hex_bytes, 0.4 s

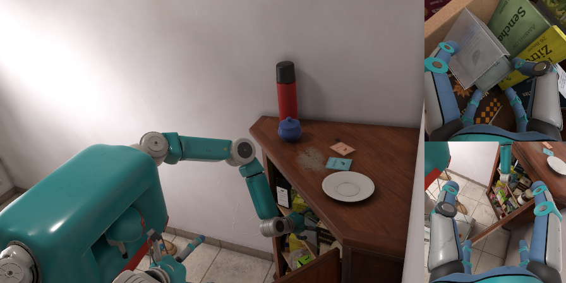R -168 649 593, 27 57 77, 75 38 -54, 126, tips 0 -73 123, 72 0 123, 0 72 123, -72 0 123. L 211 1056 1117, 72 46 52, -59 1 80, 65, tips 0 40 123, 71 0 120, 0 -39 123, -32 0 122. Camera 1153, -8 50 86, 99 16 0

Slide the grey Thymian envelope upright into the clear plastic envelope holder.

8008008008008008000008008008008008008008008008008008008008457FB82D80080080099D800800800800800800800800800800800800
